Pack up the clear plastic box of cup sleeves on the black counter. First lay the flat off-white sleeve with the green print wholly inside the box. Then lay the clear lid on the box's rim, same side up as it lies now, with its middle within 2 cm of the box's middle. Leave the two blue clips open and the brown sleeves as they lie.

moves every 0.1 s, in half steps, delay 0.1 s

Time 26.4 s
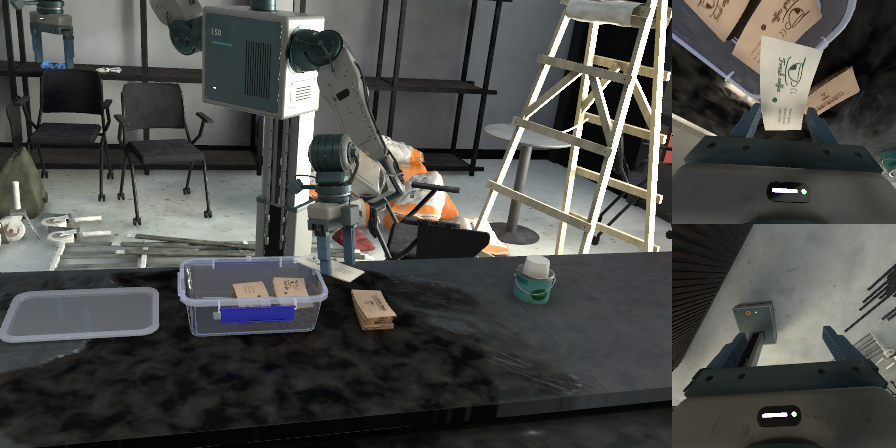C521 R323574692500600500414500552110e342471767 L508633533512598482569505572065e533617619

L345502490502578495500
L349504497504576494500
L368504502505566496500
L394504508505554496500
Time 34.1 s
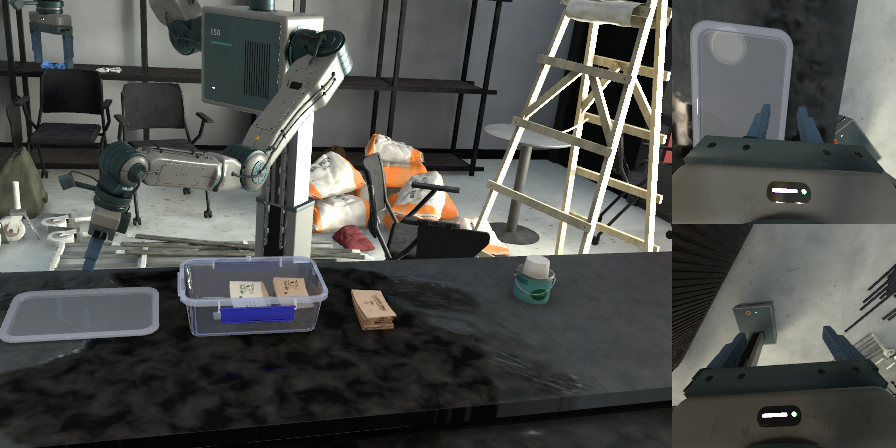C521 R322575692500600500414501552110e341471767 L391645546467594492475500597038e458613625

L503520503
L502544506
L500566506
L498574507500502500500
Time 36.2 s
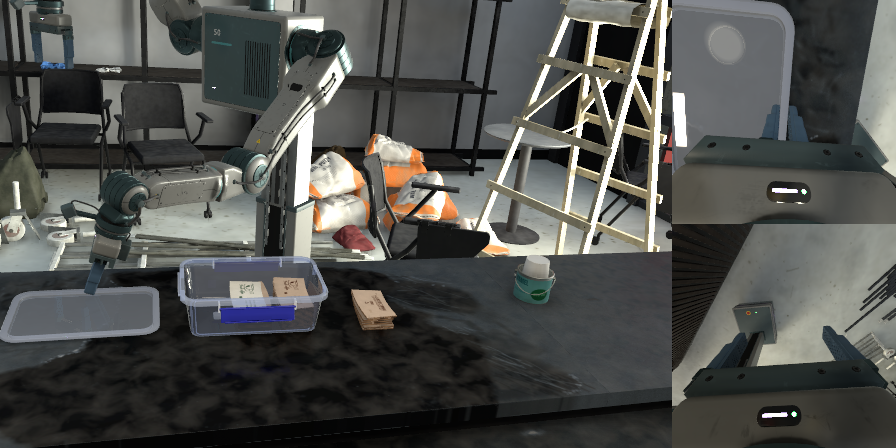C521 R322575693500600500414501552110e342471767 L390660547467594492476500597012e459616627

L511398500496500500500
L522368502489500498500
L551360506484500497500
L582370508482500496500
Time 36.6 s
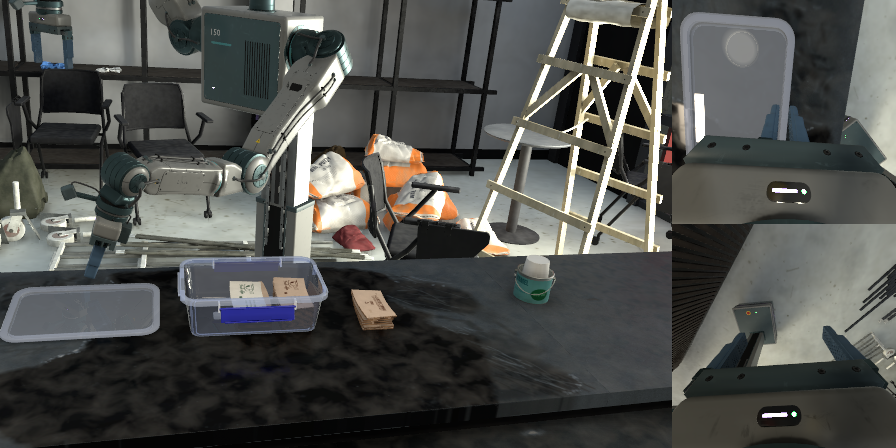C521 R322575692501600500414501552110e342471768 L392645546467594489476504597003e459616627

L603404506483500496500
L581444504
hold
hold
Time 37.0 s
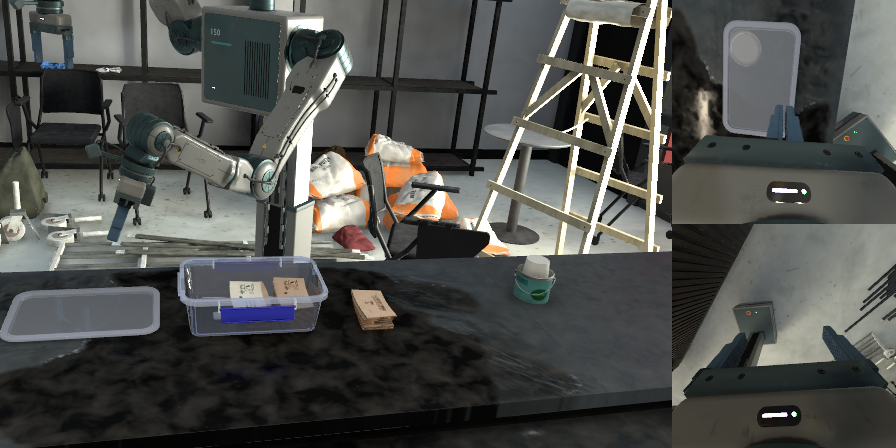C521 R322575693500600500414501552110e341471767 L405630547469593480476512596003e465620627

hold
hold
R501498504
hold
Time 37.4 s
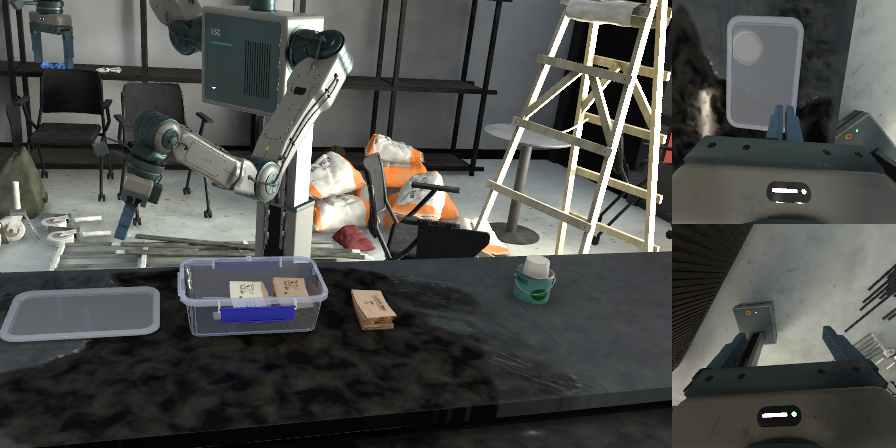C521 R322575692501600500414501552110e341471767 L406630547469593481476512596003e465621627

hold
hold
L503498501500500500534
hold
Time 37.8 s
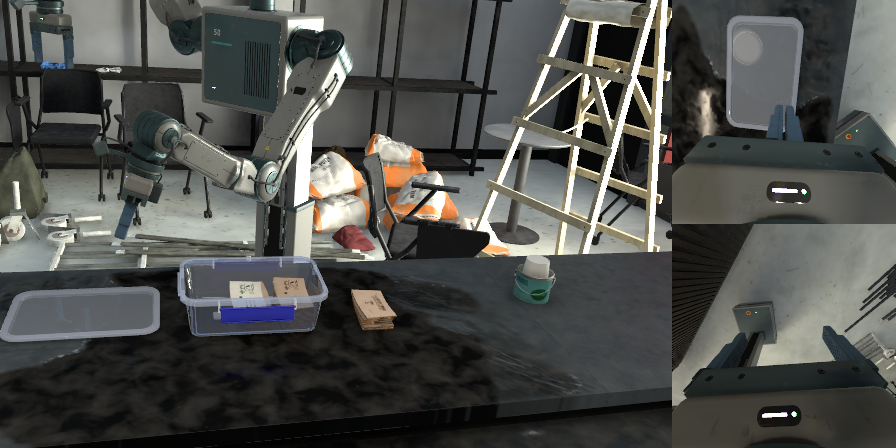C521 R322575693500600500414500552110e341471768 L406630547469593481476512596003e465621627

hold
hold
hold
hold
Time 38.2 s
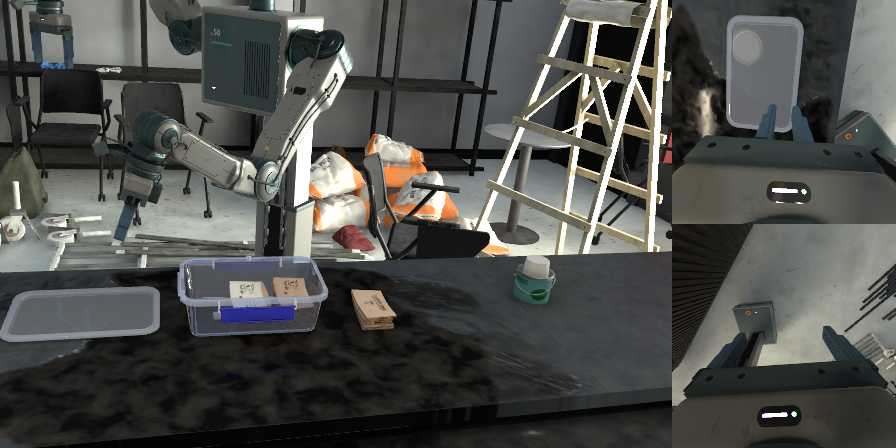C521 R322575693500600500414501552110e341471768 L406630547470593481476512596037e465621627

L494508500
L474528499504500500500
L452560499509500501500
L435594497514500503500
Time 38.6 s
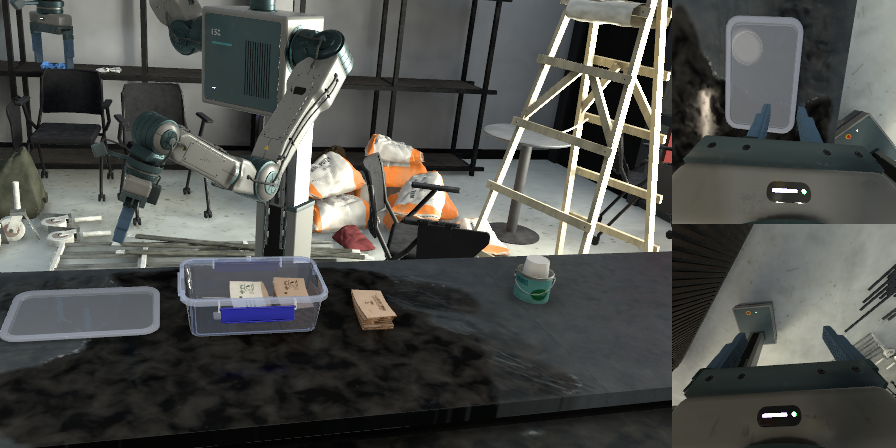C521 R323575693500600500414500552110e341471768 L404632547469593482476511596037e463620628

L428616497517500504500
L434622499515500505500
L449608502512500504500
L470590505
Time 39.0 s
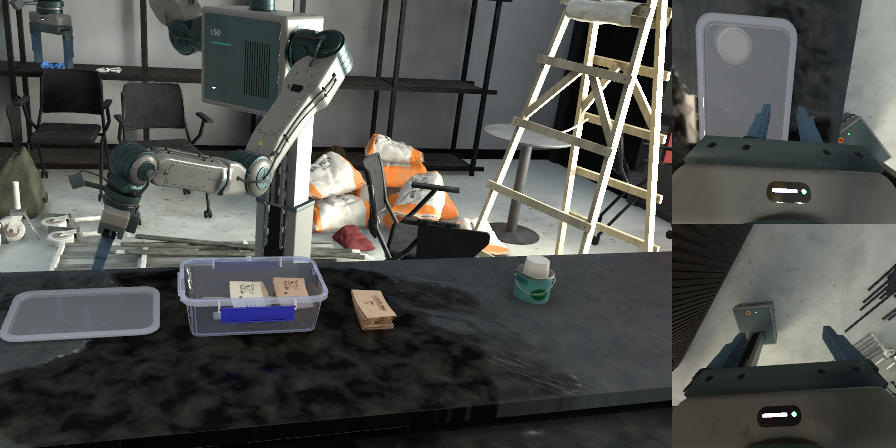C521 R322575692500600500414501552110e341471768 L393650546468594490476503597037e459616627

L487562505
L499534503
hold
hold
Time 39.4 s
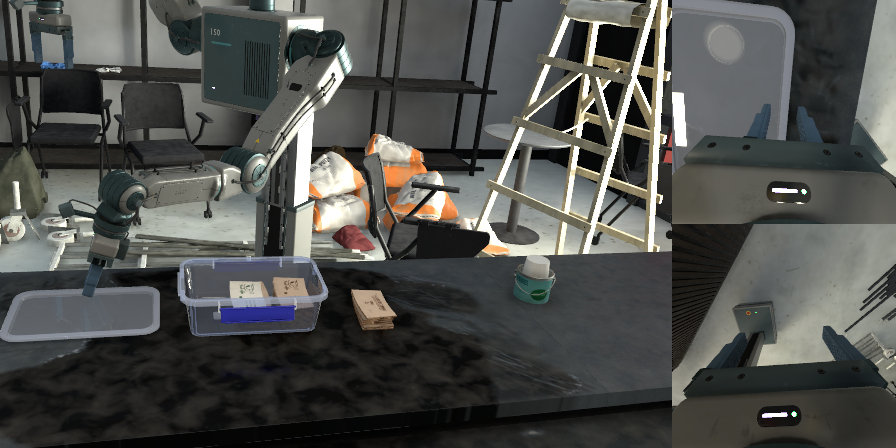C521 R322575693500600500414501552110e341471768 L390660547467594492476500597037e458616627

hold
L503504501
L503504501501498502469
hold
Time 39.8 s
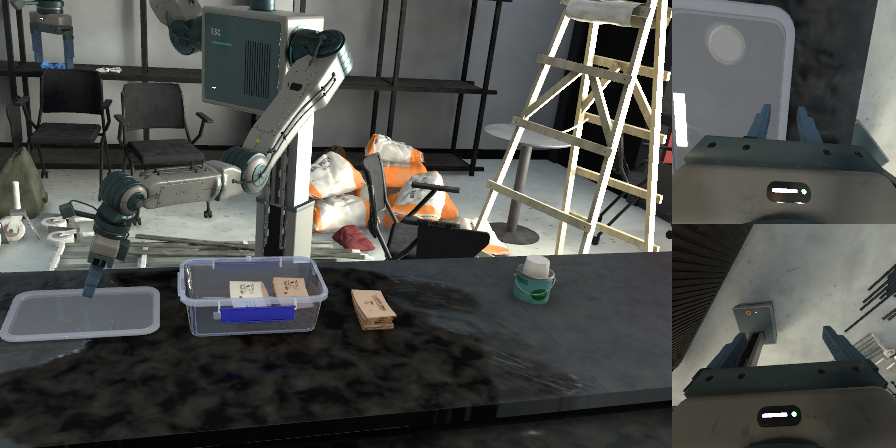C521 R322575693500600500414501552110e341471767 L390660547467594491476501597037e458616627

hold
L503504501502500499500
hold
hold
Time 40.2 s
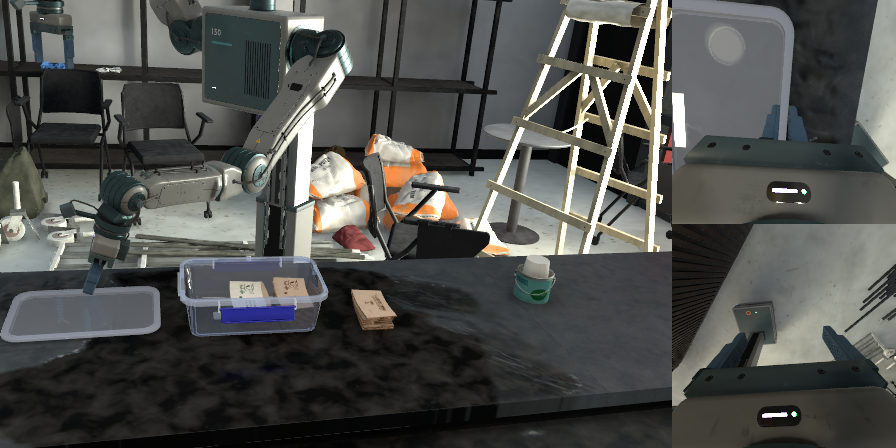C521 R322575693500600500414501552110e341471767 L390660547466594491476501597011e458616627

L505500502
L505478502499500498500
L508446504494500496500
L519404506486502492500
L535374508479502489500
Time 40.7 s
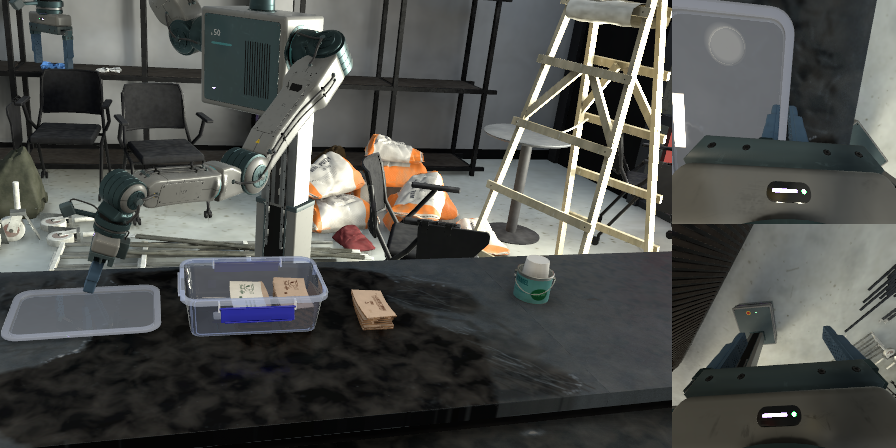C521 R322575692501600500414500552110e341471768 L390656547468594490476502597011e458617628

L566366510474502486500
L591372509473500485500
L619392505476500488500
L642418503481500490500
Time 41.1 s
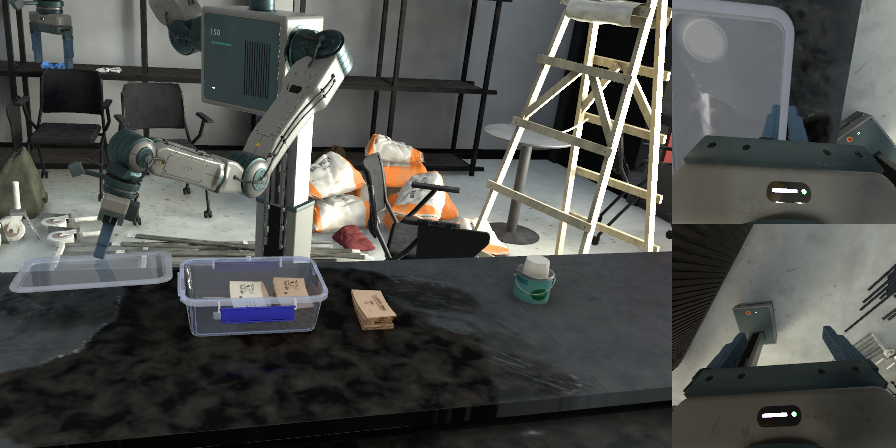C521 R322575693501600500414501552110e341471768 L400636548474594477477517596011e460621631

L658448501
L664472505497502497500
L667490508504502500500
L666502515510502503500
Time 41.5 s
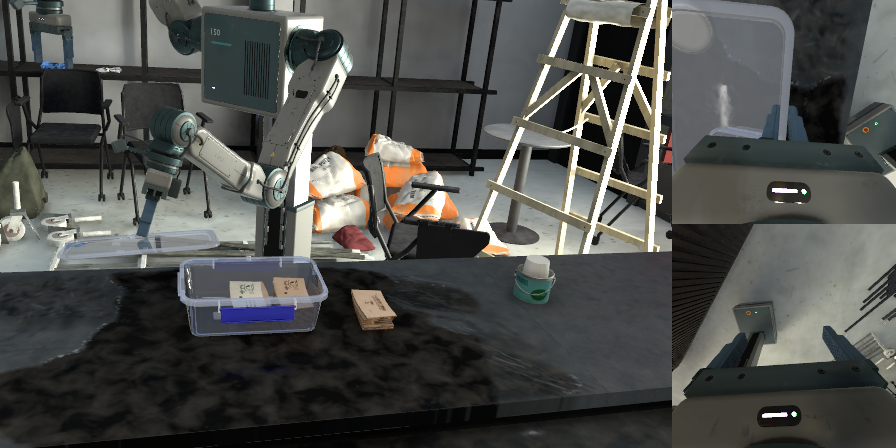C521 R322575692501600500414501552110e341471767 L423628548477593472478523595011e478628629

L664514522515502507500
L660522528519502510500
L651528533524502512500
L637530536524500512500
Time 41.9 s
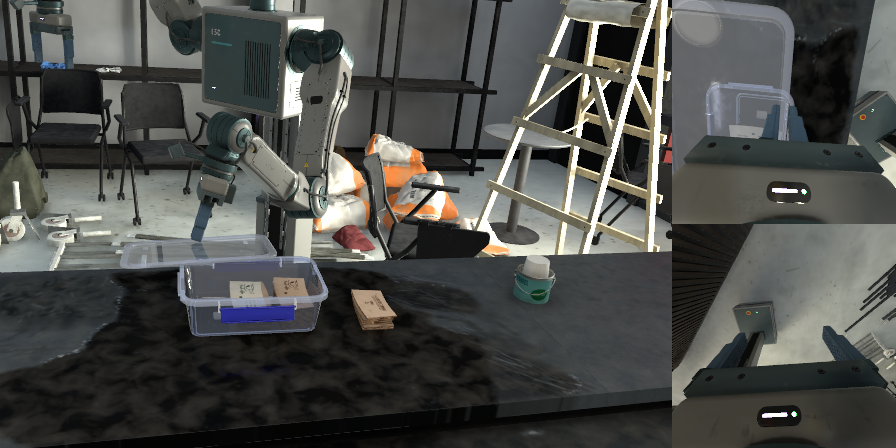C521 R322575693501600500414501552110e341471768 L449631551473594479478515596011e507630627

L611528535523500511500
L581526529518500508500
L546522521
L522522513505500502500
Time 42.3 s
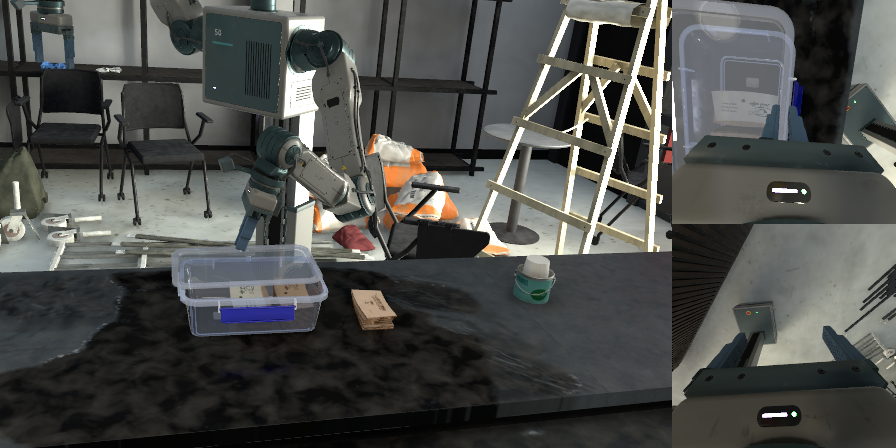C521 R323574692500600500414500552110e341471767 L467636556467594491478502597011e528628629

L507520506
L501520504
L501512502
L501506502
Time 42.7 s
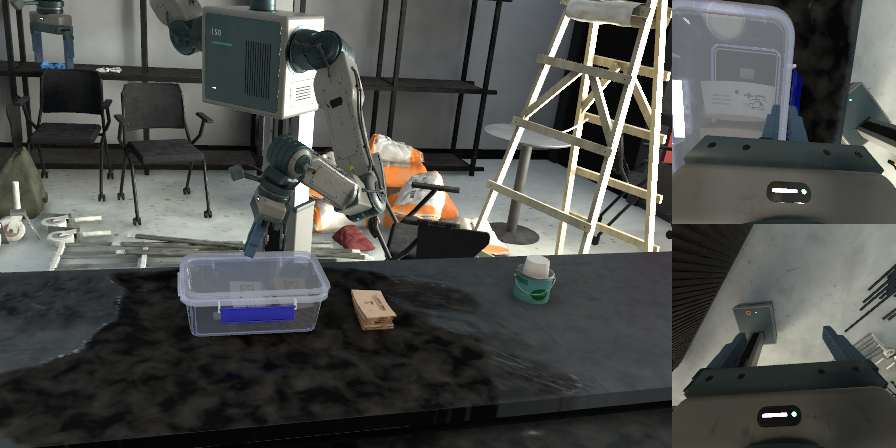C521 R322575692500600500414500552110e341471767 L468640557467594492478500598011e530629630

hold
hold
hold
L501498502
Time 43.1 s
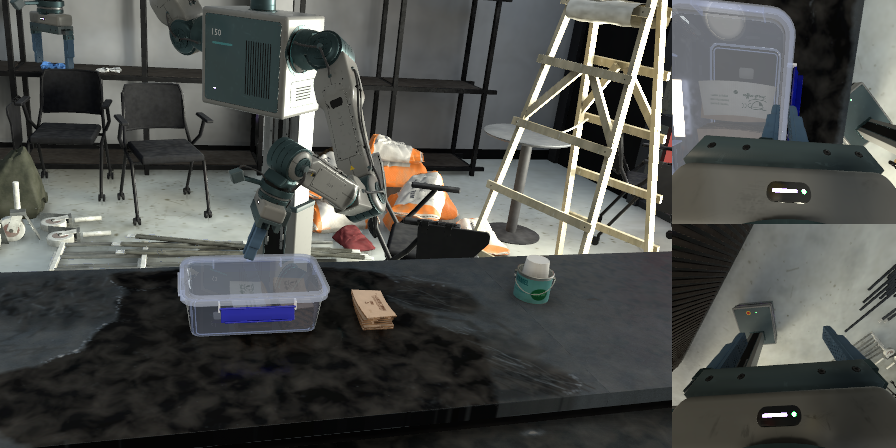C521 R323575692500600500414500552110e341471767 L468640557466594492478500597011e530629630

hold
hold
L499500503
hold
hold
hold
L499498503
L499496503500500500514
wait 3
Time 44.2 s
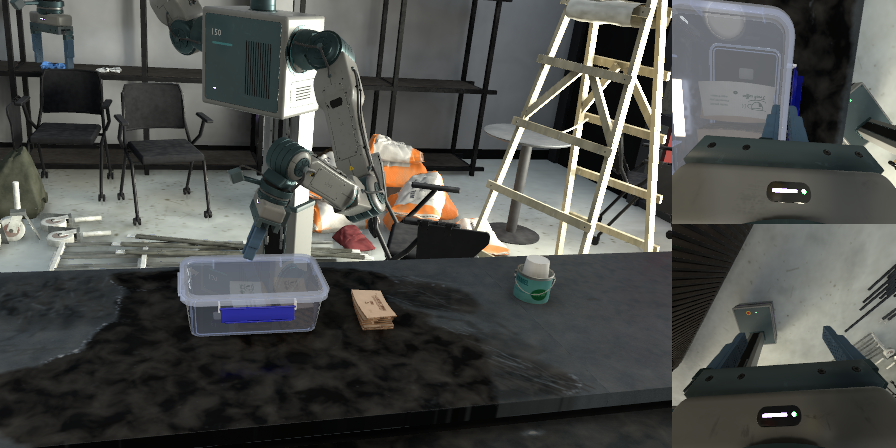C521 R322575692500600500414500552110e341471767 L468640557466594492478500597011e529629630

hold
hold
L503494503
L503474509498500501500
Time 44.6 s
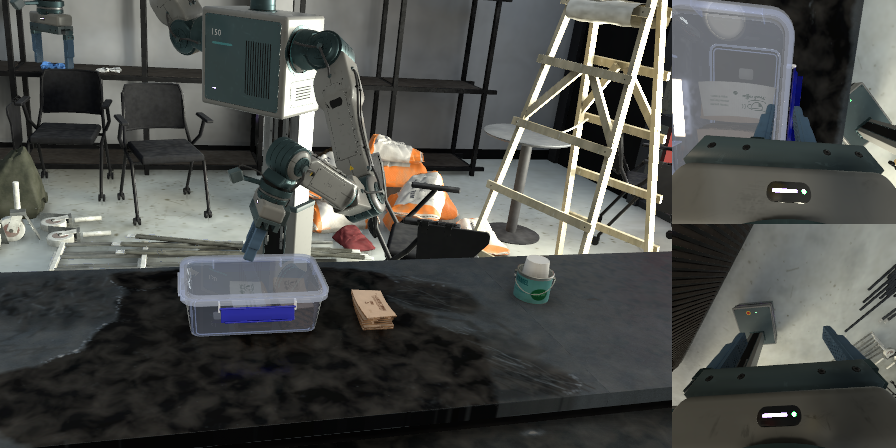C521 R323575693500600500414500552110e341471767 L468640557466594492478500597025e529629630

L506448521496500501540
L510420543490500502540
L516400565484500504540
L521390578481500505524
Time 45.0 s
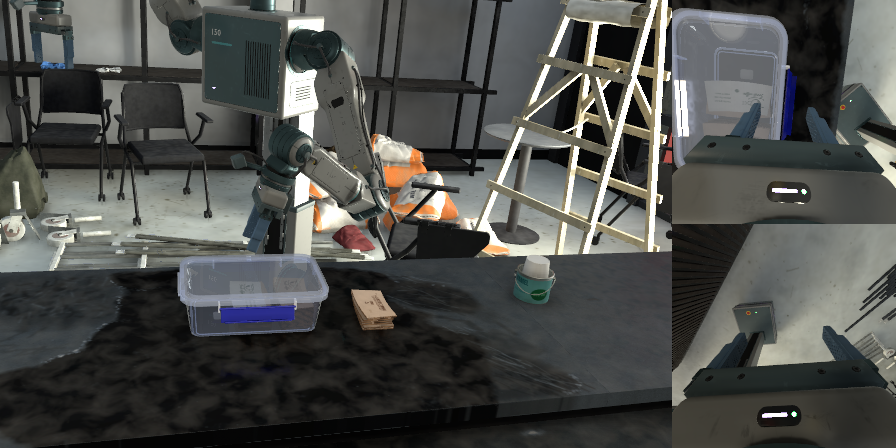C521 R322575692500600500414500552110e341471767 L469630562466593488477505597086e535627630

L519390580479502506500
L518406570482502504500
R501498502 L512426555487502505500
L507454536
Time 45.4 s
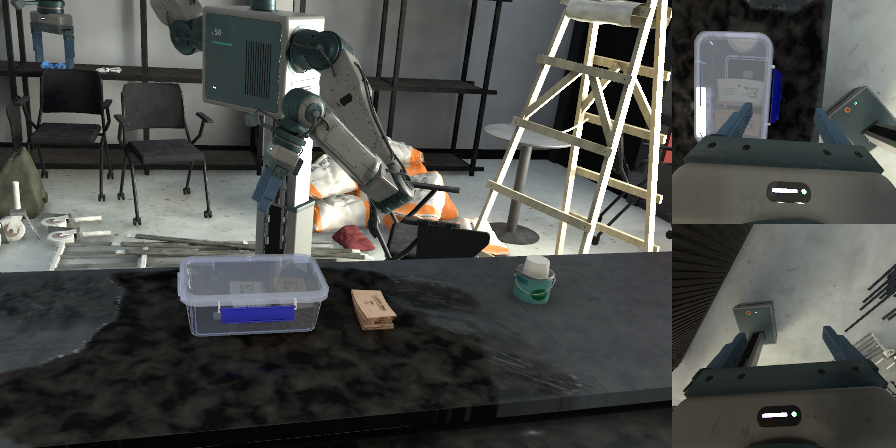C521 R323574693500600500414500552110e341471767 L472614573463590478477514596090e548620630

L503476518
hold
L501496504500500500500
hold
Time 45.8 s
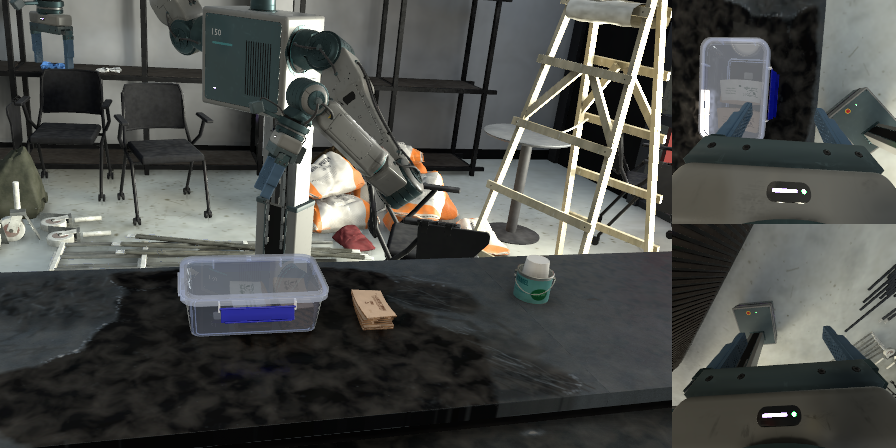C521 R322575692500600500414500552110e341471767 L472612575462590477478515596090e551618630

hold
hold
hold
hold
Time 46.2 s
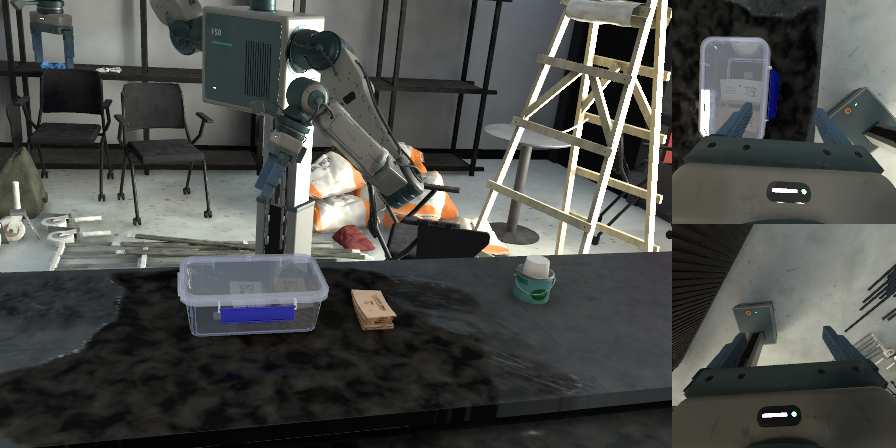C521 R323575692500600500414500552110e341471767 L472612575463590477478515596090e551618630

hold
hold
hold
hold
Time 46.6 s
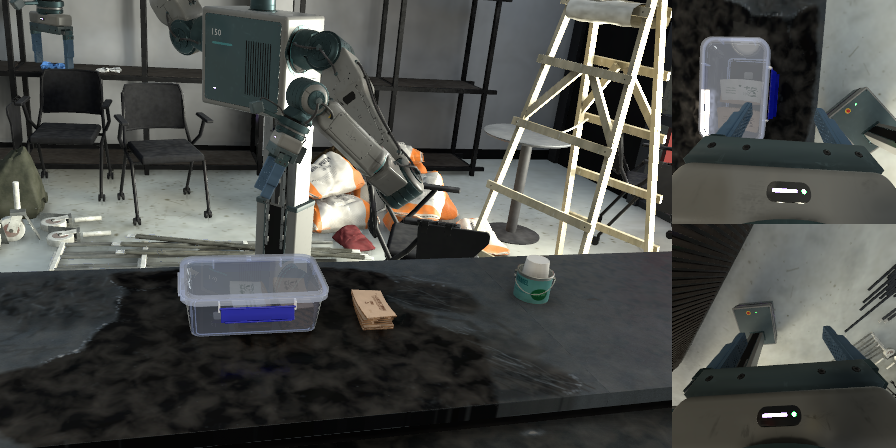C521 R323575692500600500414500552110e341471767 L472612575463590477478515596090e551618630

hold
hold
